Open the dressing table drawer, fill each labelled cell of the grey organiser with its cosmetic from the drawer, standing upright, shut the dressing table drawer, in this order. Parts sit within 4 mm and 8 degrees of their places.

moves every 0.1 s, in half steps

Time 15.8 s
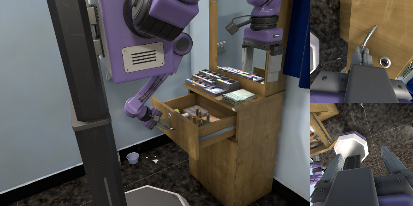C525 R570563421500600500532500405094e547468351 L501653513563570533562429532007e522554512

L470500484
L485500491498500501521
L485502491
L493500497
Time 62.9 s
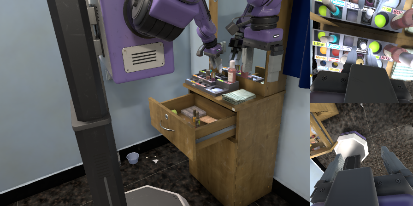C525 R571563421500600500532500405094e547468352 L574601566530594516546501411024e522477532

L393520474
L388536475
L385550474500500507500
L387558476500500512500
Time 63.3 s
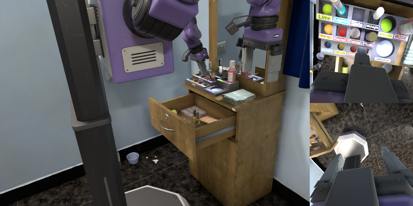C525 R570563421500600500532500405094e547468351 L555606561529594516546501411000e513474544

L387562476500498519500
L390566478501498523500
L389570479502498525500
L391572483502498525500
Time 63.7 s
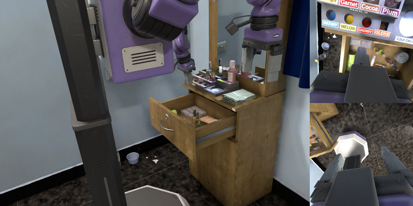C525 R570563421500600500532500405094e547468351 L535617557517597517546508412000e515481547

L393574482502496525500
L395576482502496525500
L398578483502498525500e527580504
L405578486501498523500e520584506
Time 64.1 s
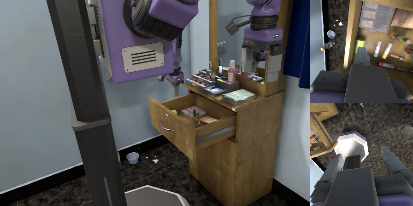C525 R570563421500600500532500405094e547468351 L516631554502598519546516413000e520493548

L420570487499498520500
L439560490501498516500
L465536494
L484516498501500504500
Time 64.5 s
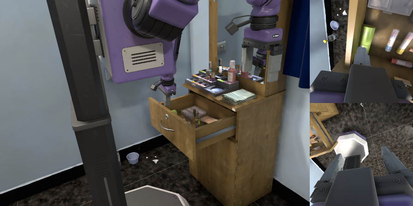C525 R570563421500600500532500405094e547468351 L504642552491598519545521413000e523506548

hold
hold
hold
L500524500
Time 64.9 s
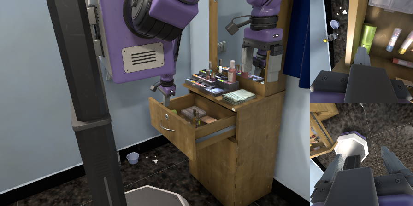C525 R570563421500600500532500405094e547468351 L504642552491598519545521413000e523506548

L499546498
L499558498
L501552497
L499536498
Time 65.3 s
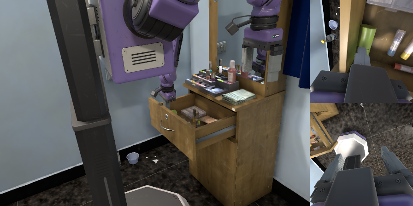C525 R570563421500600500532500405094e547468351 L504651552491598519545521413000e523515547

L499520498
L505508492
L509508485
L512508475
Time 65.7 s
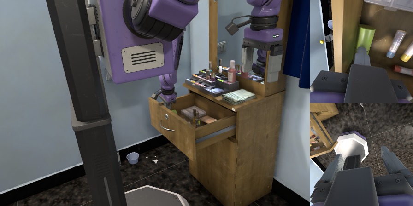C525 R570563421500600500532500405094e547468351 L504653551491598519545521413000e524517546

L515510471
L517510467
L518508465
L514500474
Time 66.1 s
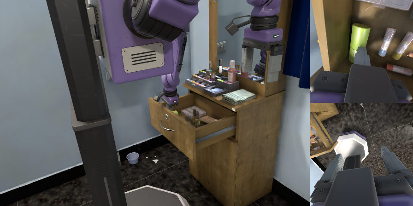C525 R570563421500600500532500405094e547468351 L507654545491598519545521413000e527517541

L507492486498500501500
L505478497497498507500
L504468502494496513500
L510462508491494523500
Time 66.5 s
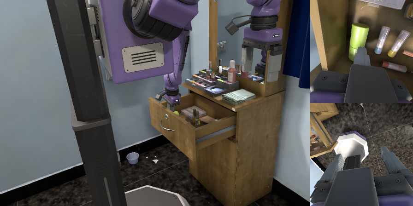C525 R570563421500600500532500405094e547468351 L508651544487598517545521413000e529514537

L520464516490494528500
L536470522486492530500
L542478525486492530540
L536490522488492529540e506538436
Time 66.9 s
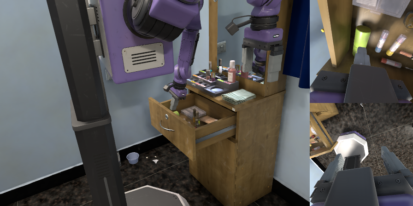C525 R570563421500600500532500405094e547468352 L513645547470595509546522414009e536514515

L521502517492496524539
L508506512495498515500
hold
hold
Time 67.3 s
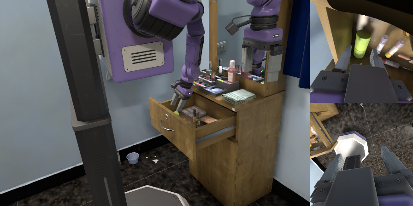C525 R570563421500600500532500405094e547468352 L516646550459591504545524414048e535519512

L500500500
hold
hold
hold
L498522504e497518514
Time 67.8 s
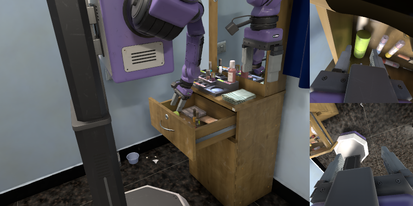C525 R570563421500600500532500405094e547468352 L516646550460591504545524414048e535519512

L495544508e492536529
L492562510
L493560512
L493550512500500500500
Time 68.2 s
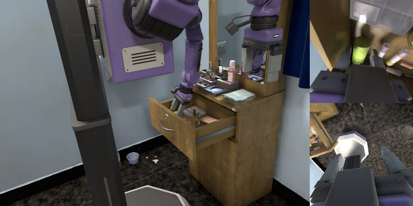C525 R570563421500600500532500405094e547468351 L515655551459591504545524414048e534527517

L495538508
L498522504
hold
hold
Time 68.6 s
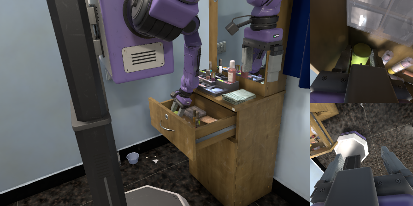C525 R570563421500600500532500405094e547468351 L514660552459591504545524414048e532532518

L501500502500500500460
L500500500500500500460
L500500500500500500460
hold
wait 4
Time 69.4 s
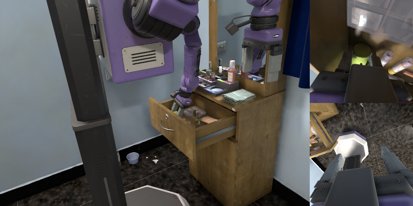C525 R570563421500600500532500405094e547468351 L514660552459591504545524414040e532532518

L505484497498504494500
L510464493496510486500
L518442491492518477500
L522430490489522472500
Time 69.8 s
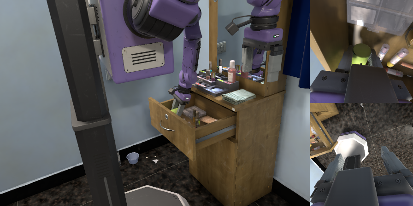C525 R570563421500600500532500405094e547468352 L516653551469595504541518410040e534524520

L528424491486526468500
L532420491488526467500
L535420492487528465500
L538420492487528465500
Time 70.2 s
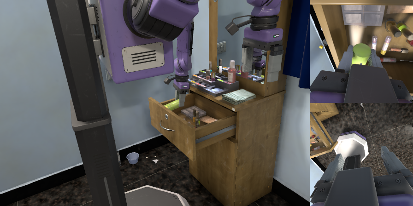C525 R570563421500600500532500405094e547468351 L522639550489599501527504404040e529503537

L541420493487528465500
L542422494487526465500
L544422495487526465500
L544422495487528465500
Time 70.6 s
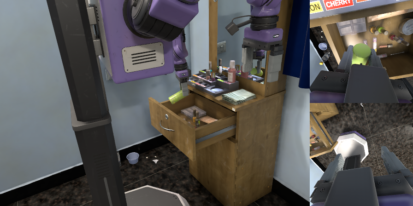C525 R570563421500600500532500405094e547468351 L530625549510599493511492401040e513489554

L547422496487528465500
L548424497487528465500
L551424498487526465500
L553424501487526465500
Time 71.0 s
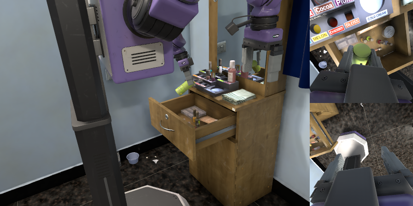C525 R570563421500600500532500405094e547468351 L539611548529594482491484402040e495481564

L553426501487526465500
L554428503487528465500
L557430503487528465500
L563430505486528464500e432526528
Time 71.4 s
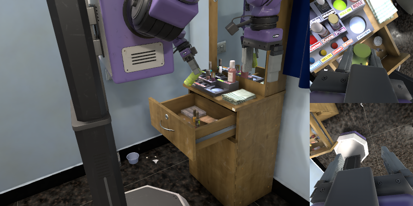C525 R570563421500600500532500405094e547468351 L549598549544584469470481406040e479482571

L566434507486526464500e443536525
L569438507486526464500
L570444509489526464500
L571448511489528464500
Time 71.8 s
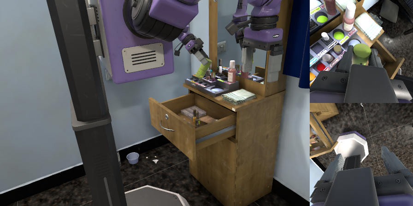C525 R570563421500600500532500405094e547468351 L561587550555570454451482415040e471489575

L575456516489528464500
L577466519487526465500
L578484521487526465500
L578502521486526464500
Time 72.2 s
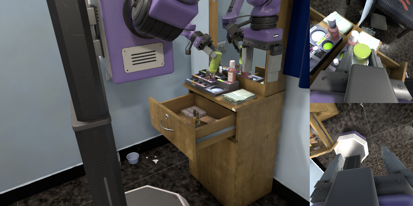C525 R570563421500600500532500405094e547468351 L574582553559554440434489426040e474501577

L569524517486526464500
L556542513487524465500
L537550505489520472500
L520546501493516478500
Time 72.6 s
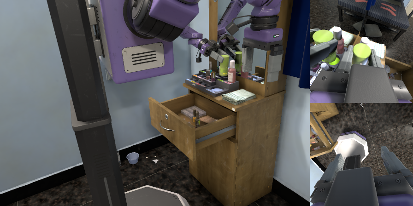C525 R571563421500600500532500405094e547468351 L584589556558537428422498437040e488515575

L508532497497508488500
L502514496498504494500
L501504497499500498500
hold
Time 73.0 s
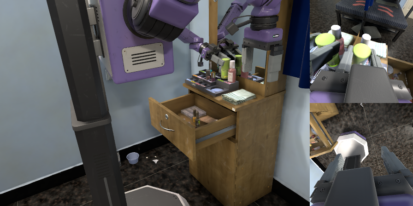C525 R570563421500600500532500405094e547468351 L584592556557534426421500439040e491520573

hold
hold
hold
hold
L499498498
hold
L499500498
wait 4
L500504500
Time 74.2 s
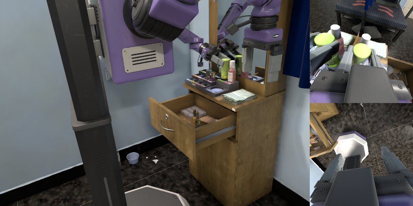C525 R570563421500600500532500405094e547468351 L584592556557534426421500439040e491520573

L500508500
L500512500
L500512500
L500512500
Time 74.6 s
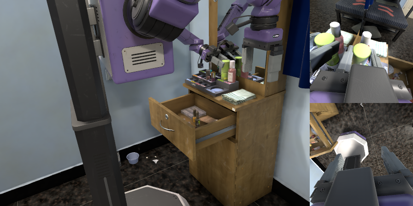C525 R570563421500600500532500405094e547468351 L584594556557534426421500439040e492522572

L499512498
L499514498
L500514500
L500514500
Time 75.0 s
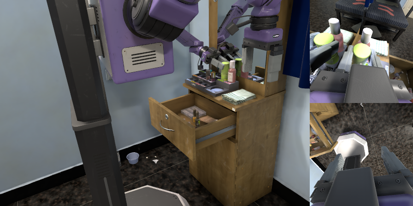C525 R570563421500600500532500405094e547468351 L584597556557534426421500439040e493523572

L500512500
L500514500
L500512500500500500510
hold
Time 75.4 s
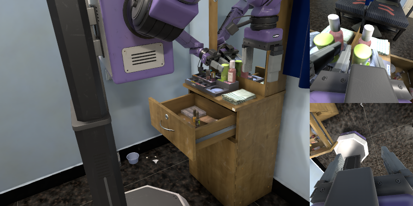C525 R570563421500600500532500405094e547468351 L584599555557534426421500439050e494525571

hold
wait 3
L500474500
L497446499
L492412498503500501500
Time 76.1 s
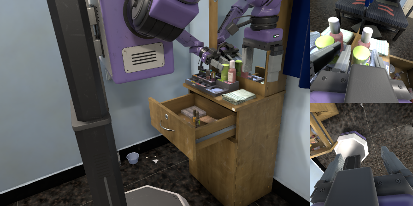C525 R571563421500600500532500405094e547468351 L584595555557534426421500439050e493523572

L481400496504500502474
L466406491509498506500
L452428488512498511500
L433470482517498515500
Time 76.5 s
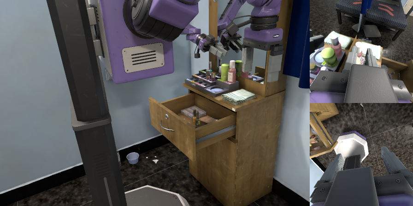C525 R570563421500600500532500405094e547468351 L579579554557540428422501438024e481510577

L421510477520496520500
L413552476525496524500
L413578476529494526500e456476502
L415598476530494528500
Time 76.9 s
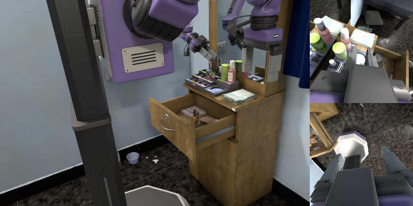C525 R570563421500600500532500405094e547468351 L565585550553557437424499436024e468504579

L421604477531494530500
L425608480531494530500
L429610482533494529500
L432614480533494529500
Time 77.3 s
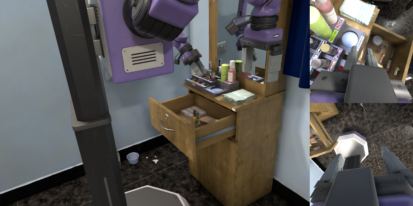C525 R570563421500600500532500405094e547468351 L551604546543576452427499432024e471500578

L435614480533494529500
L440616482531494530500
L448612482530494528500
L460598483523496521500
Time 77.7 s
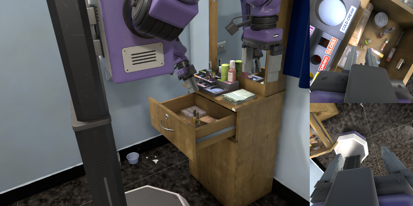C525 R570563421500600500532500405094e547468352 L540625543530590469429499429024e490500573

L473578484516496513500
L486548490509498506500
hold
hold
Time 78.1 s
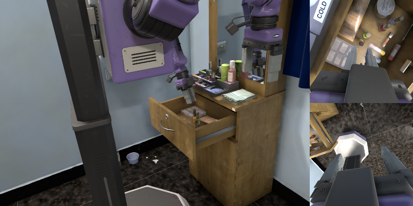C525 R570563421500600500532500405094e547468351 L537636541525594476430500428024e500505569

hold
hold
hold
L507520496
L511542491
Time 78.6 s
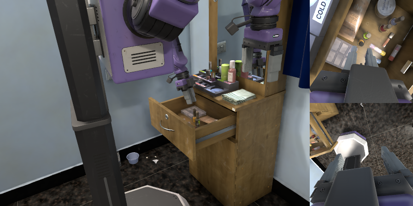C525 R570563421500600500532500405094e547468351 L537637540525594476430500428024e500505569

L515560486
L515560486500502500500
L513550487
L510536489
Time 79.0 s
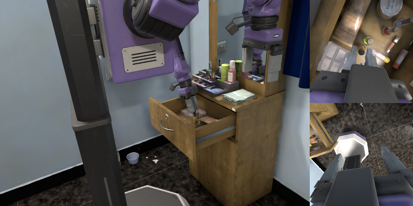C525 R570563421500600500532500405094e547468351 L540647538524594476430500429024e503515567

L506520494
hold
hold
L500500500500500500476
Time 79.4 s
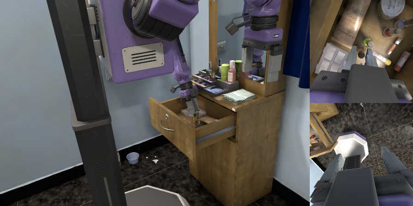C525 R570563421500600500532500405094e547468351 L540649537524594476430500429024e504518566

hold
hold
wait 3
L496480505
L490456511
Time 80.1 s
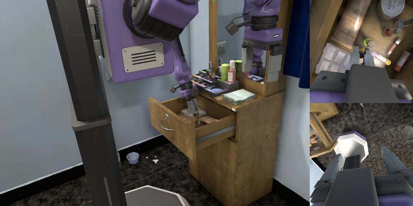C525 R570563421500600500532500405094e547468351 L540649538524594476430500429014e504517566

L487424520500502500500
L484404527498504501500
L490390535500506500500
L494386542501508502500
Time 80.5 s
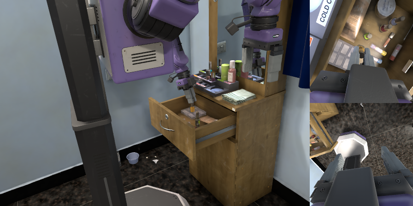C525 R570563421500600500532500405094e547468351 L538633542524594475429500430014e499502569

L501388549501510502500
L507390555499510503500
L516398566498510501500e455424493
L524404573500508500500e458436491
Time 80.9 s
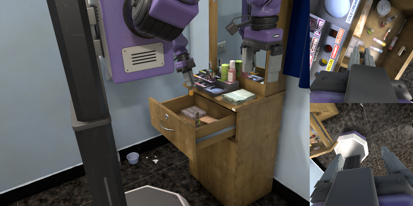C525 R570563421500600500532500405094e547468352 L539613551522594474425500434014e491486569

L531416585500508500500
L538428592500508500500
L544446600500508500500
L547462605
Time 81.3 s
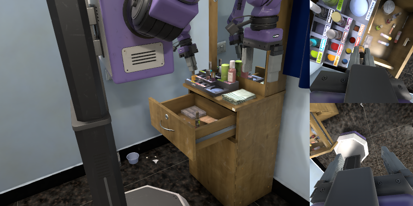C525 R570563421500600500532500405094e547468351 L545600567521594473421500438014e485481569

L546482608
L546496604
L537510583
L528518561
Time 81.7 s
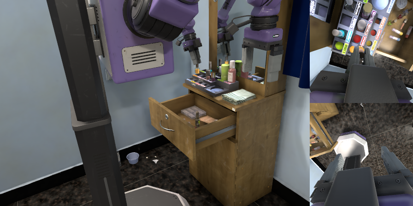C525 R570563421500600500532500405094e547468351 L553598585520594472421499439014e488489571

L514516532
hold
L501500502
hold
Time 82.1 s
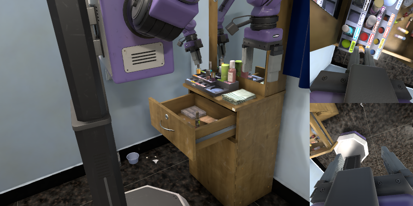C525 R570563421500600500532500405094e547468351 L554600589521594473421500439014e490492571

hold
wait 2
L498502501
L498504501
L498510501
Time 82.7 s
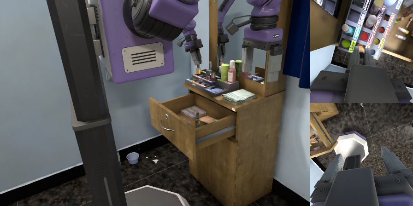C525 R570563421500600500532500405094e547468351 L554601589521594473421500439014e490493571

L500512500
L500514500
L500512500500502500500
L500514500
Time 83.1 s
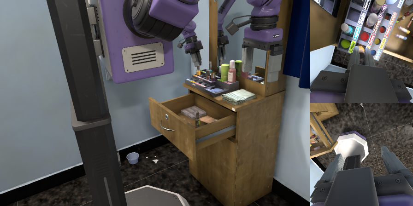C525 R570563421500600500532500405094e547468351 L554603590521594473421500439014e491494572

L500514500
L500514500
L500512500500500500510
hold
